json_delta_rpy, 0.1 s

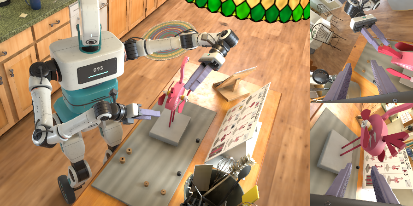R 487 90 218, 5 88 -46, 64 33 69, 47. L 546 218 369, 14 -79 -59, -79 27 -55, 48. Base. Camera 1256 -513 1148, -59 47 -66, 55 83 9

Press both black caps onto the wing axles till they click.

{"right": {"position": {"x": 12.9, "y": -1.5, "z": -3.7}, "rotation": {"roll": -1.7, "pitch": 2.8, "yaw": -6.0}}, "left": {"position": {"x": 7.1, "y": 12.4, "z": -23.7}, "rotation": {"roll": -1.6, "pitch": 3.6, "yaw": 4.4}}}
